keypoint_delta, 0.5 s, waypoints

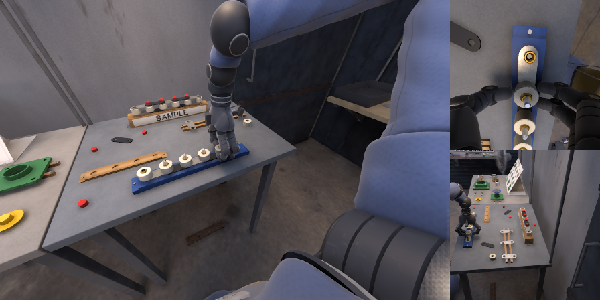R -19 354 414, -4 100 -5, 44 -3 -90, 40, tips 0 -33 159, 15 30 160, -15 28 160. Base. Camera 384, 0 64 77, 100 0 0

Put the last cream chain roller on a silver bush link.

R500488500497500505502500496t500498500i500502500m500504500 B500500500
